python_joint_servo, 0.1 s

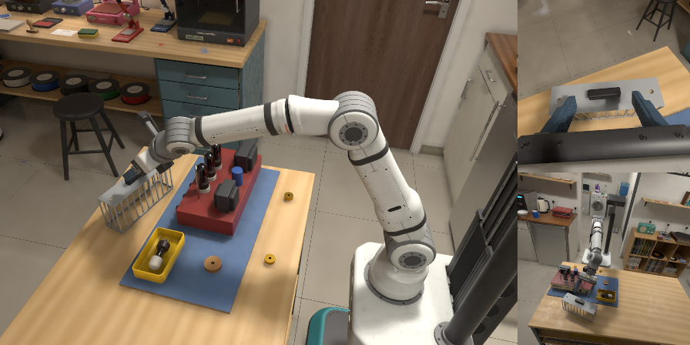R joints -5 25 83 -31 34 43, 773 0 1024, 67 -22 -71, -32 -95 0, 80. Torso joints 339. Base. Camera 314 731 1698, 14 -75 -65, -98 -21 2
arm.servo_j([-0.089, 0.430, 1.448, -0.534, 0.585, 0.759])
arm.gripper.move(0.080)
torso.move(0.339)
base.move(0.000, 0.000, 0.000)

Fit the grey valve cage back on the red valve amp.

arm.servo_j([-0.081, 0.459, 1.434, -0.537, 0.570, 0.759])
